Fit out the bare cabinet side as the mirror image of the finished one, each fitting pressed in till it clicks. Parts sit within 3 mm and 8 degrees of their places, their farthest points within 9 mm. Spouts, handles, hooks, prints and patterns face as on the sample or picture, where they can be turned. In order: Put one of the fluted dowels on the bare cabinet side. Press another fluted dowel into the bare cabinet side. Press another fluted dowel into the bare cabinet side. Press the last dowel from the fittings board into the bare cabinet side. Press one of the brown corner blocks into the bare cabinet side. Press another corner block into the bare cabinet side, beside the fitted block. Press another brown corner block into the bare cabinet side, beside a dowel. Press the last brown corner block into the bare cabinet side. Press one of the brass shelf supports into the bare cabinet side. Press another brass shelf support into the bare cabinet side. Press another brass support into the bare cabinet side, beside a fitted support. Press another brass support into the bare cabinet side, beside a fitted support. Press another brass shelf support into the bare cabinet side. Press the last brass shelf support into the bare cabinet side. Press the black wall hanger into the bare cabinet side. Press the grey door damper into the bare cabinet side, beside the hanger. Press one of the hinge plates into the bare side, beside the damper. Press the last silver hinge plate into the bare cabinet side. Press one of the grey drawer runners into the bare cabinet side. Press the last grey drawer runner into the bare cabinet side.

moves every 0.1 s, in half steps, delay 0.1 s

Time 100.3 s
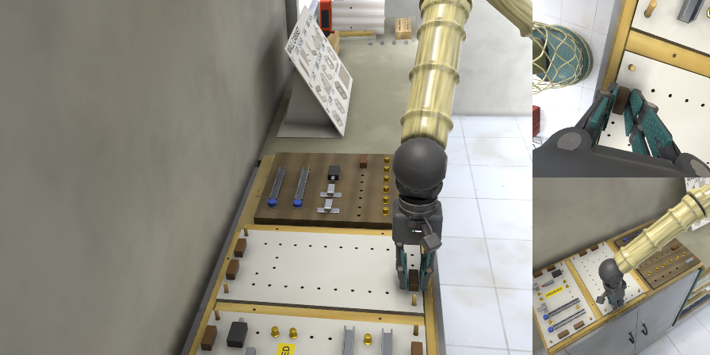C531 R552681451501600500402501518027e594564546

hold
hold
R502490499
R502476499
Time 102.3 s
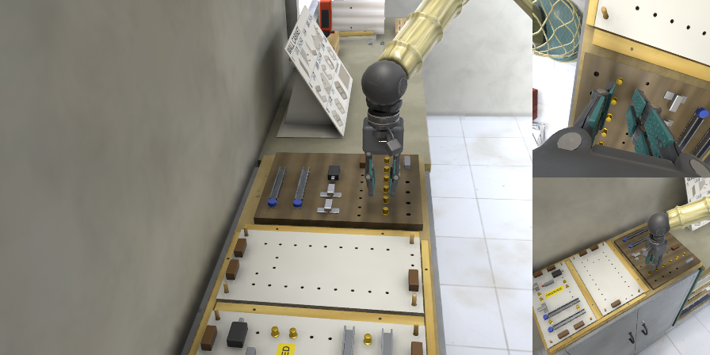C531 R547672516501600499402501518030e625575596

R492500600e548534552
R492500600e548536549
R492500600e546538546
R492500600e545538541
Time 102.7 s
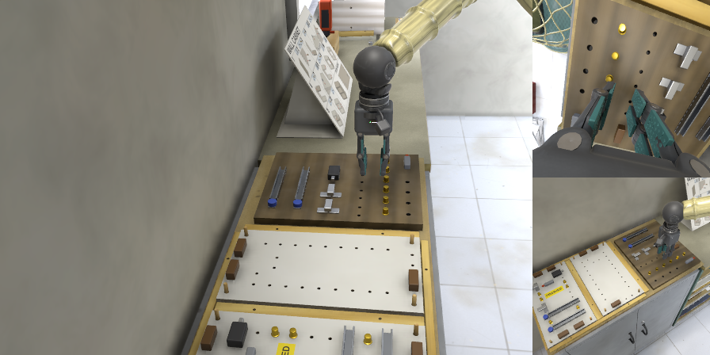C531 R546672538501600499402501518030e637583608

R493504592e538534534
R494508579e530530527
R494508559e521522519
R497510540
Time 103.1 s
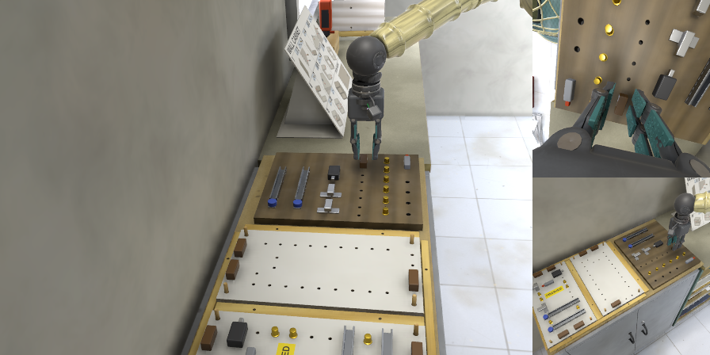C531 R545674557501600499402501518030e646592617

R498512521
R499512508
R500506503
hold
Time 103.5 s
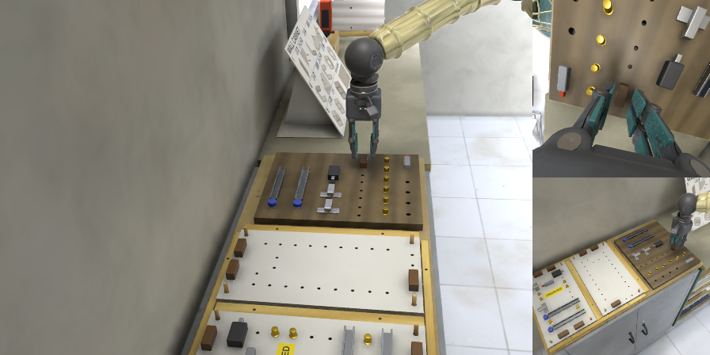C531 R544676561501600499402501518031e647595619

hold
hold
R500510497
R500520497
R500522497500502500500
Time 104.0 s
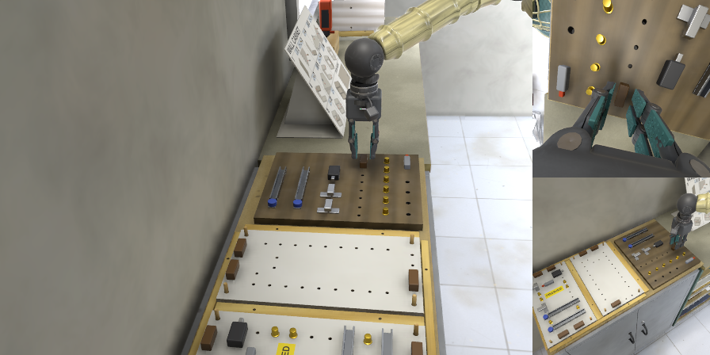C531 R545677561501600500402501518030e647595619

R499520498
R499514498
R500510497
hold
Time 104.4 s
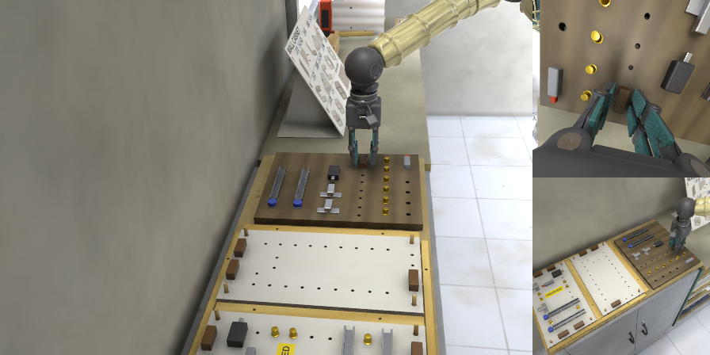C531 R544681561501600500402501519031e646595619

R502502499
R500500500500500500469
hold
hold
